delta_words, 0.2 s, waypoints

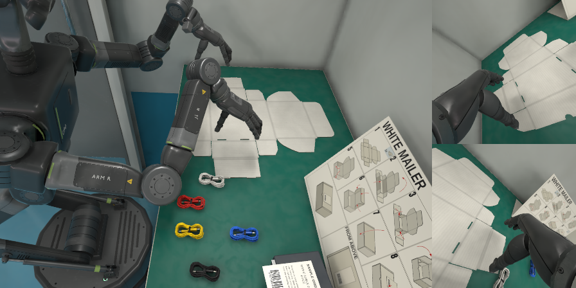R 87 610 659, 0 100 -7, 100 0 -5, 96, tips 15 -12 123, 21 106 124, 4 106 125, -13 107 122, -28 104 102. L 6 552 948, 0 100 0, -99 0 -11, 96, tips 15 12 123, 21 -106 124, 4 -106 125, -13 -107 122, -28 -104 102. Base. Camera 1533, 3 71 70, 100 -4 0

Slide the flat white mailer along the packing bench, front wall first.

R right 1 down 1 away 5 tipaway 0t500500500i500500500r500500500 L right 1 down 2 away 5 tipaway 0 B500501500
